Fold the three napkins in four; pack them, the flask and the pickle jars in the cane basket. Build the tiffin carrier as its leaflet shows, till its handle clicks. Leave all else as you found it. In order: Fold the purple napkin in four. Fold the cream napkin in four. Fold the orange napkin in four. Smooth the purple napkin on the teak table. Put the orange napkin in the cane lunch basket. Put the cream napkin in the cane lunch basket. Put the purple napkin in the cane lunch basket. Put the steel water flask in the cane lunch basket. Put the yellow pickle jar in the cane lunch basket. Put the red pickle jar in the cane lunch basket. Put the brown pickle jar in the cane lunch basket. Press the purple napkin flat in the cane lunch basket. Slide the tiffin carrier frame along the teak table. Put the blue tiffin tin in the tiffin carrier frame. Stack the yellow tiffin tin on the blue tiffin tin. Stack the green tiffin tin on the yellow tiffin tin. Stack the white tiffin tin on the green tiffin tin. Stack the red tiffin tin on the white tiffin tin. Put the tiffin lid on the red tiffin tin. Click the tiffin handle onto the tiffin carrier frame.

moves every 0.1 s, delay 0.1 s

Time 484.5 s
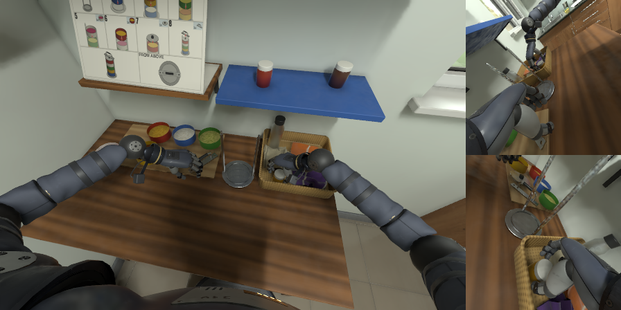C552 R547657346500600499436501576056t515511624i524582625m507582625r490540565l478539559e607604262 L461644338518598503403518485040t515480625i521425625m504425625r487425622l472423609e381589274 E508552

R500486500i500501500m500501500
R500482500
R500483500t500498500i500502500m500502500
R500483500
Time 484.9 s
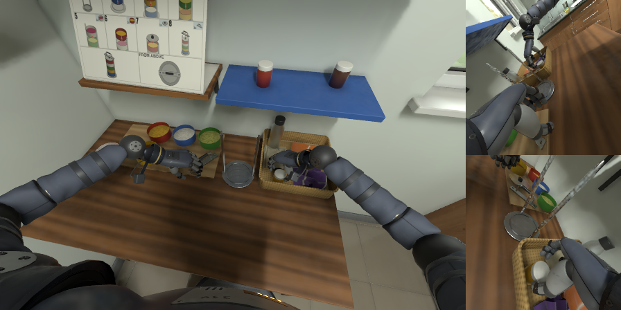C552 R547651346500600500436500576057t515511624i524583625m507583625r490540566l478539559e609602263 L461644338518598503403518485040t515480625i521425625m504425625r487425622l472423609e381589274 E508552

R500484500
R500490500
hold
hold
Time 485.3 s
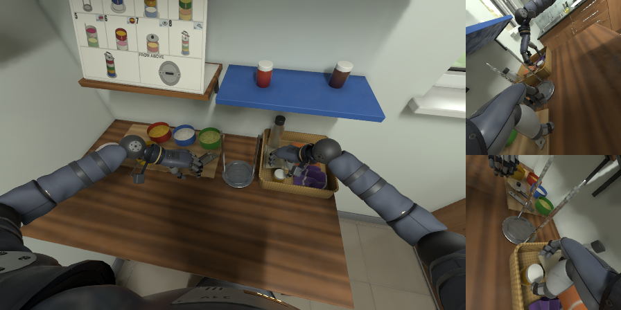C552 R547646346500600500436500576060t515509624i524584625m507584625r490540566l478539559e610601264 L461644338518598503403518485040t515480625i521425625m504425625r487425622l472423609e381589274 E508552

hold
R500492497501500501500t500499500i499501500m500501500
R500484495503500502500t500498500i499502500m500502500
R500480494504500503500
R499480493503500503500t500498500i500502500m500502500e510493494
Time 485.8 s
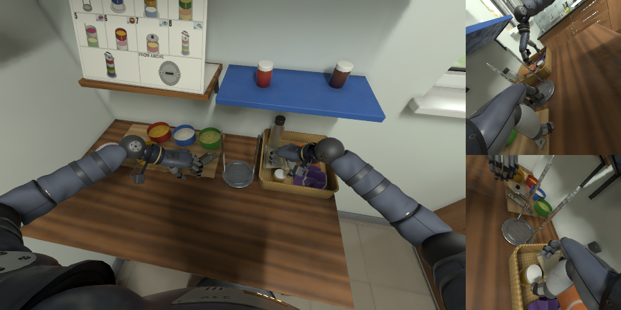C552 R547642345499600502436498577061t515509624i523585625m507585625r490540566l478539559e611600262 L461644338518598503403518485040t515480625i521425625m504425625r487425622l472423609e381589274 E508552

R499479493503500503500
R499477494504501503500
R499478492505502504500
R500478490506504504500
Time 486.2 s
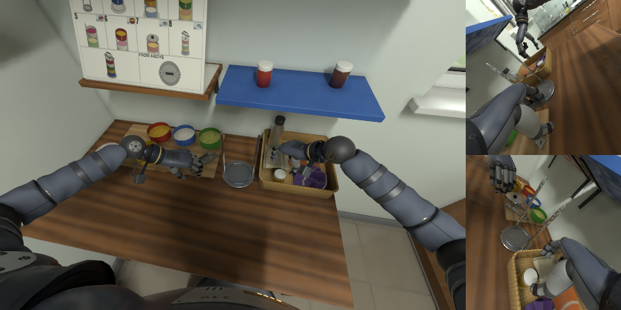C552 R547632342494599508437489577065t515507624i523587625m507587625r490540566l478539559e616597258 L461644338518598503403518485040t515480625i521425625m504425625r487425622l472423609e381589274 E508552

R500477489506505505500
R500477488506506505500
R499477488506506505500
R499476488506506505500
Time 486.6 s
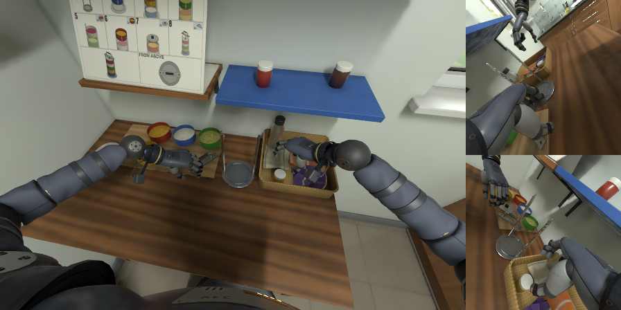C552 R546622338488598518444478580065t515507624i523587625m507587625r490540566l478539559e620596252 L461644338518598503403518485040t515480625i521425625m504425625r487425622l472423609e381589274 E508552

R497475490506506504500
R496473492506507504500
R494471495506507503500
R492470497505507502500
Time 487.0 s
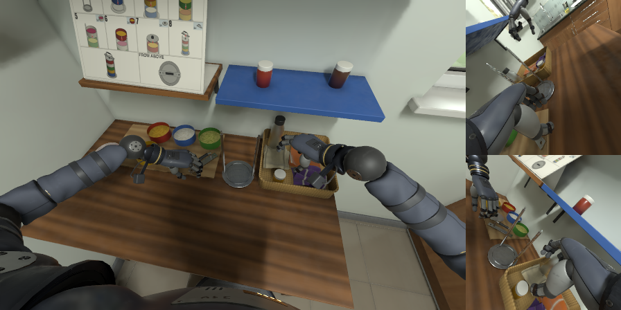C552 R545610334484594529454467583065t515507624i523587625m507587625r490540566l478539559e621597249 L461644338518598503403518485040t515480625i521425625m504425625r487425622l472423609e381589274 E508552

R490469498505507502500
R490469499505507503500
R491468500504507502500
R490468502502507501500
